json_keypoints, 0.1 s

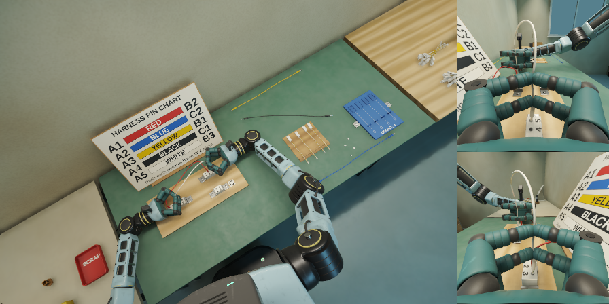R 528 -112 101, 0 100 9, 100 0 0, 0, tips 19 -4 110, 19 7 110, -19 6 110, -19 -5 110. L 479 24 101, -1 -100 9, -100 1 0, 0, tips 19 5 110, 19 -6 110, -19 -6 110, -19 5 110. Base. Camera 126 -109 1056, 39 -11 -92, -51 -85 -12
{"right": {"points": [527.5, -231.9, 89.9, 517.6, -112.4, 100.7, 537.6, -112.4, 100.7], "thumb": [18.6, -4.2, 109.7], "index": [18.6, 6.7, 110.3], "middle": [-18.6, 5.8, 109.9], "ring": [-18.6, -5.3, 110.1]}, "left": {"points": [480.2, 144.0, 90.1, 468.9, 24.5, 100.5, 488.9, 24.3, 100.6], "thumb": [18.6, 4.9, 110.0], "index": [18.6, -6.2, 110.4], "middle": [-18.6, -5.7, 110.4], "ring": [-18.6, 5.3, 110.1]}, "base": [0.0, 0.0, 0.000]}

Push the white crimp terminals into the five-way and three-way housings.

{"right": {"points": [527.5, -229.9, 86.9, 517.6, -110.3, 97.4, 537.8, -110.4, 97.4], "thumb": [18.6, 2.1, 105.1], "index": [18.6, -3.0, 103.2], "middle": [-18.6, -3.0, 103.4], "ring": [-18.6, 3.6, 103.2]}, "left": {"points": [480.7, 143.1, 87.0, 469.4, 23.6, 97.3, 489.7, 23.4, 97.4], "thumb": [18.6, -1.9, 105.1], "index": [18.6, 3.1, 103.6], "middle": [-18.6, 3.7, 103.8], "ring": [-18.6, -3.3, 103.5]}, "base": [0.0, 0.1, 0.000]}
